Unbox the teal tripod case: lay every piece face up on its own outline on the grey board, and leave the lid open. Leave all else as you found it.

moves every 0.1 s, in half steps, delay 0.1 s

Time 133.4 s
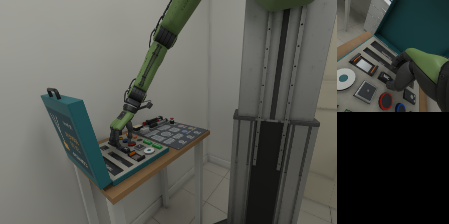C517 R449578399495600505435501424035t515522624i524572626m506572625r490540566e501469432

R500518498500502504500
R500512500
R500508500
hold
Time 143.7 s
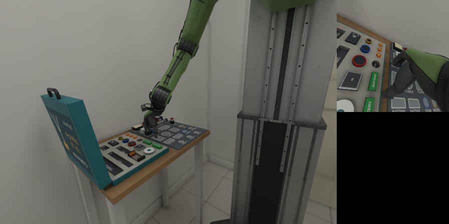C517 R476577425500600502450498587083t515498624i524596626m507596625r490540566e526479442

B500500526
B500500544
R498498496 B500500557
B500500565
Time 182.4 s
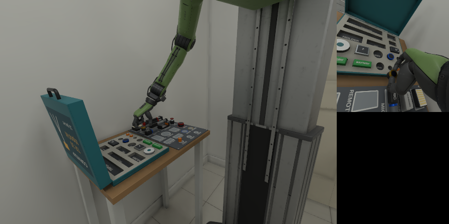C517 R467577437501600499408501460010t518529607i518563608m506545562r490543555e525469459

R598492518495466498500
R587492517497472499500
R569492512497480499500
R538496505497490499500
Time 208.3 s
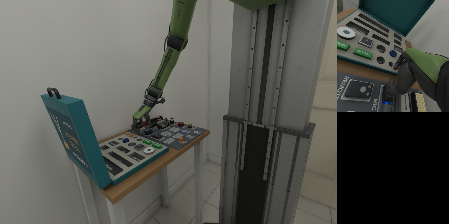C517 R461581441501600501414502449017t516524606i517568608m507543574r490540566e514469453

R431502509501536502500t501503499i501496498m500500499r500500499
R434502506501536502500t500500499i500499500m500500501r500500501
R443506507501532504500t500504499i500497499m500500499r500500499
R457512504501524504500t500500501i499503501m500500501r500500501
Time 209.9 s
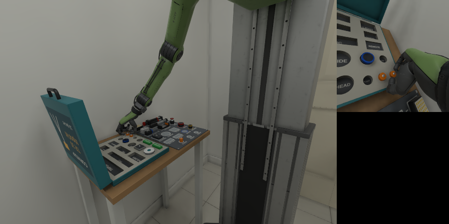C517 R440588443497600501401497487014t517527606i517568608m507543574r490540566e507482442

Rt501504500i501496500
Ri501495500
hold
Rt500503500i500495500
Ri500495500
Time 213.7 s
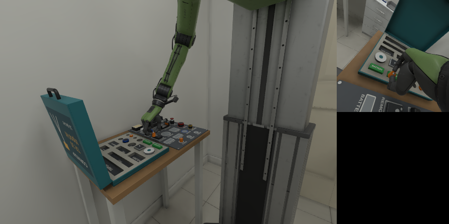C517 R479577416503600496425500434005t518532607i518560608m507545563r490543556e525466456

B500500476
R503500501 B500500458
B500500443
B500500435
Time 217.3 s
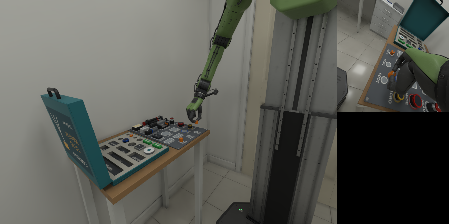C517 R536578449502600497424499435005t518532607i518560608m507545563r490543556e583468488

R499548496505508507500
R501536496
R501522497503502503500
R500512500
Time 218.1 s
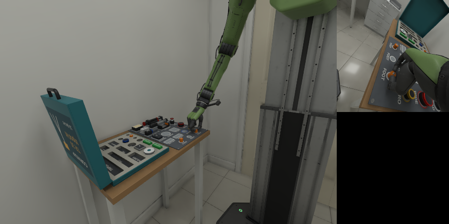C517 R535589449496600500421497439005t518532606i518560608m507545563r490543556e588479480

Rt500496500i500503500
Rt499495500i499504499
Ri499506499m500499505r500498504
Ri499504500m500499506r500499505
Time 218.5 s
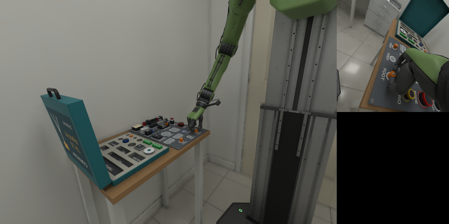C517 R535589449496600500421497439012t518528606i518564608m507545563r490543556e588479480

Ri500502500m500500506r500500506
Rm500500506r500499506
Rm500499505
Rr500499503
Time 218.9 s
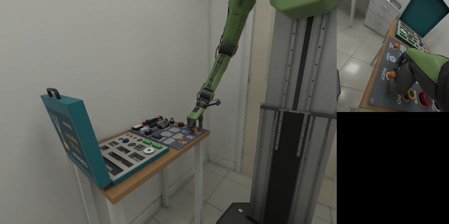C517 R535589449496600500421497439015t517526607i517568608m507544570r490541563e588479480

Rm500500502
R500496500r500500501
R498480501497498499500
R494462496496498495500
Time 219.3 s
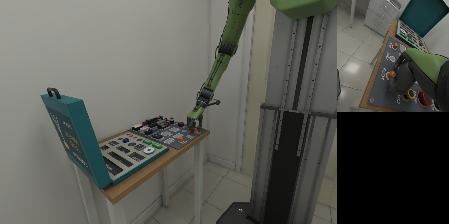C517 R535588449497600500421497438015t517526607i517568608m507544574r490540566e588478480

R474460475496502495500
R451470451497510499500t500496500i499504500
R432484433496516501500t498489501i498511500
R423494425497520503500i499510500
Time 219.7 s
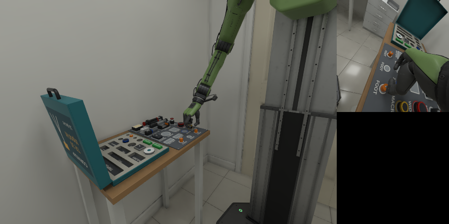C517 R528581442499600497419497442018t517523607i517570608m507544574r490540566e584474483

R422498421498522505500t499494500
R420500422499522504500
R421500424499522504500
R420500422499522503500
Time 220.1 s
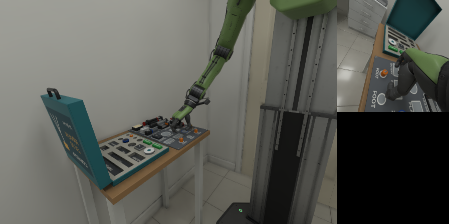C517 R512581426495600497411494455031t515515607i516579608m507544574r490540566e579484475

R420500422498520501500
R418500423498520501500
R419500425497520499500
R419500425497520497500
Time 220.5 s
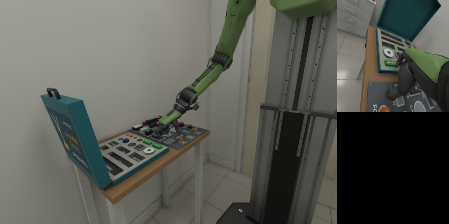C517 R495581409494600496405493469031t515515607i516579608m507544574r490540566e573496460

R424500427499518496500
R430500433498514494500
R447506451498512494500
R464510470499508496500
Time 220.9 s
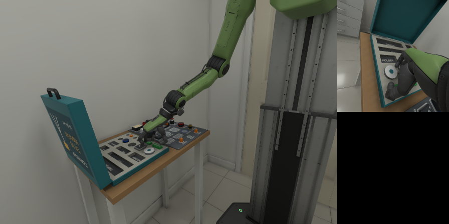C517 R480581394497600495402496481031t515515607i516579608m507544574r490540566e562503441

R483508487
hold
hold
hold
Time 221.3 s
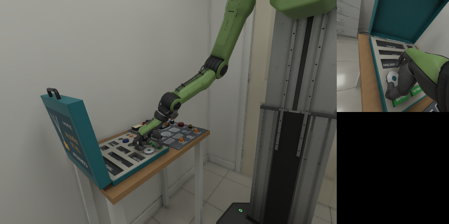C517 R477583392498600494401497484031t515515607i516579608m507544574r490540566e558503435

hold
R498512501
R498522501501500497500
R500522500
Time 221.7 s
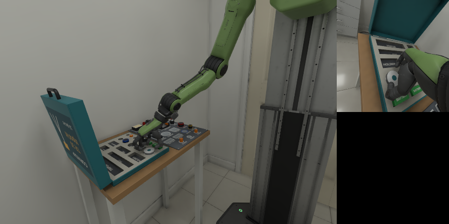C517 R476584392498600494401497484031t515515607i516579608m507544574r490540566e557503434

R500516500
R499510503
R500506506
R500504506
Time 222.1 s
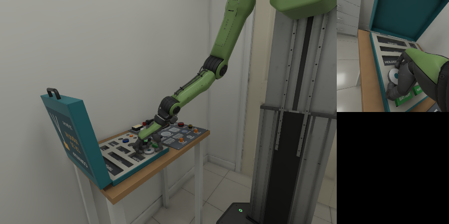C517 R476588392499600495401498484031t515515607i516579608m507544574r490540566e556503432

R500502506
R500502506500500500500
Rt500503500i500496500
Rt500505500i500495500
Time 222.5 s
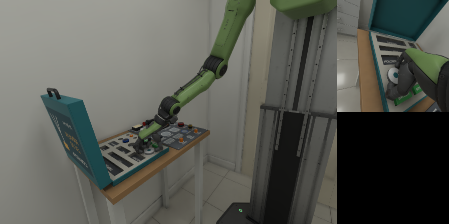C517 R476588393499600495401498484030t516516607i516578608m507544574r490540566e556503432

Ri500495500
R498502501
Rt500503499i501497499m500500499
Rt500506498i501493497m500500497r500500497
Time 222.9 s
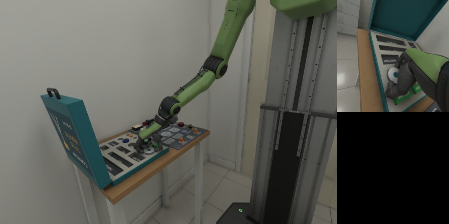C517 R476588393499600495401498484026t516518607i516574608m507544574r490540566e556503432

Rt500509498i501491497
Rm500500497r500500497
Rt500509498i501491497m500500497r500500497
Rt501510498m500500497
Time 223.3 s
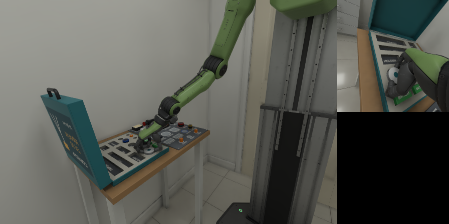C517 R476588393499600495401498484024t516519606i517573607m507544571r490540562e556503432

Rm500500497r500500497
Rm500500497r500501497
R500498500
R500494500t500509498m500500497r500501498
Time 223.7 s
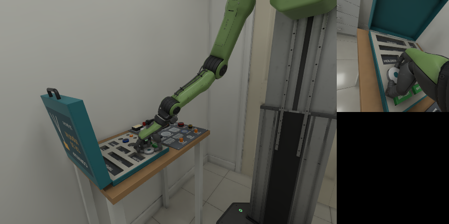C517 R476588393499600495401498484024t517520606i517573607m507544567r490541559e556503432

R500490500
R500486500m500501497r500501498
R501474502501500502500
R503462509499502503500
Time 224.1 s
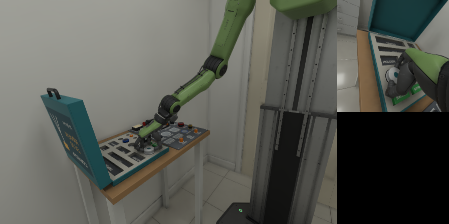C517 R476586394499600495401498484024t516520606i517573607m507545563r490542556e557503434

R514466540499504503500
R525476572499506503500
R532488599499508503500
R534496609498510501500
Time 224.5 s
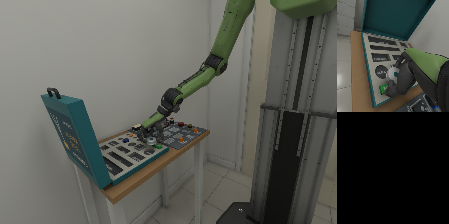C517 R479579404496600495401495488024t516520606i517573607m507545563r490543556e560501445

R534500611500508500500
R534500609499508498500
R534500611499508496500
R533502607499508496500
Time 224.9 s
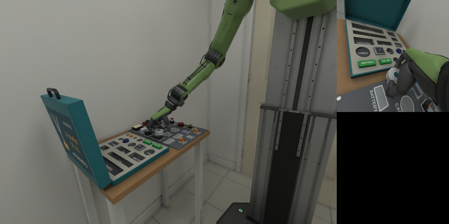C517 R487579428496600494400496494024t516520606i517573607m507545563r490543556e565492463

R530514600501508496500
R525526584501508496500
R513538550501506497500
R504542518501504497500
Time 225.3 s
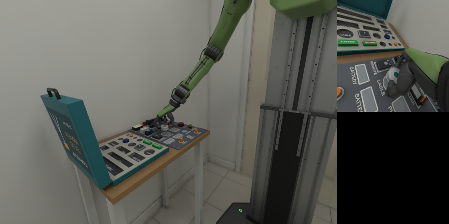C517 R493583447499600494400499499024t516520606i517573607m507545563r490543556e566484473

R499534498
R499522496500502500500
R499512498
R500508500t501507498i501493498
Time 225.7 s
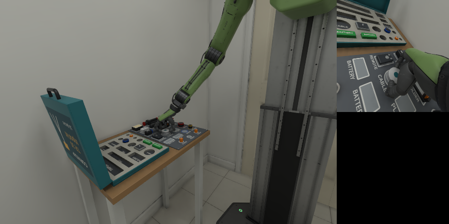C517 R493589447499600494400500501024t516520606i517573607m507545563r490543556e566489468

R500504500t500502500i500497500
Rt500499500i500501500
Rt498498501i500502500
Rt499497501i500503499
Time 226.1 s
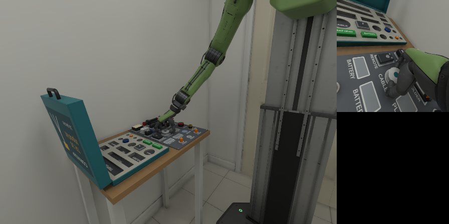C517 R493590447499600494400500501026t516519607i516575607m507545563r490543556e566489467

Rt499497501
Rt500498501i500501500
Rt500500499i499501500m500499505r500499504
Ri500501501m500498507r500498506
Rt501500499m500498507r500498507
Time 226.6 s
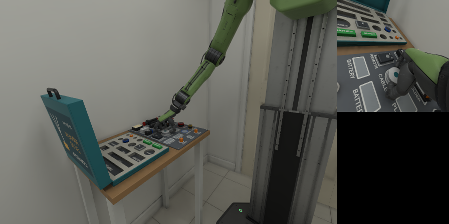C517 R493590448499600494400500501030t515516608i516577607m507544564r490542557e566489467

Rt500499500m500500506r500499505
Rm500501504r500500504
Rm500501503
R500496500
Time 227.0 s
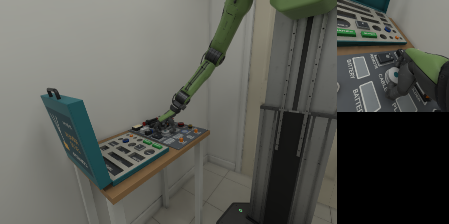C517 R493590448500600494400500501030t516515607i516578608m507543572r490540564e566489467

R500482500500498500500
R501466504501494502500
R508462512505484502500
R514468523508474504500t501503499i500496500
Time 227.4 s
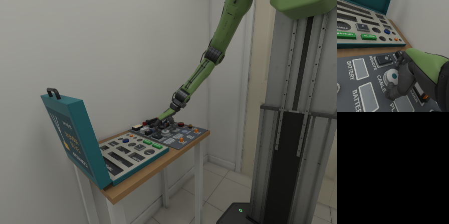C517 R493586448499600494400499499031t516515607i516578608m507544574r490540566e566487470

R519478529510470503500t501510499i500495500
R520484533511468502500t501505500i500495500
R521488535511468502500t501503500i501495500
R521490535511470502500t500501500i500495500
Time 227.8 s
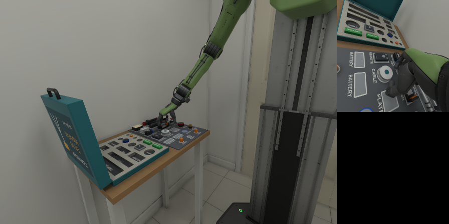C517 R496581454498600501402498479022t516522606i516573608m507544574r490540566e566479478

R523492536511472500500i500496500
R520492533509476501500t500501500i500498500
R514494521504486501500
Rt501503499i501496499m500500499r500500499
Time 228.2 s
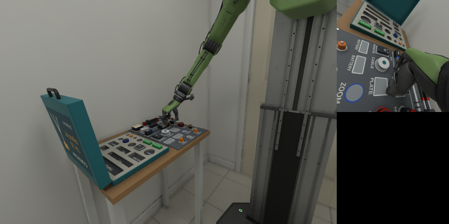C517 R500579462496600508409499459018t517523606i517568608m507544574r490540566e566474483

Rt500501500i500499500m499500500r500500501
Rt500501500i500501500r500500501
Rm500500501 B500500501
B500500508
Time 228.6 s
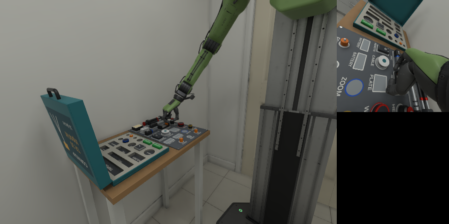C517 R501579462496600508410500457015t517525606i517567607m506544574r490540566e566473483

B500500522
B500500539
R499500496 B500500554
B500500564
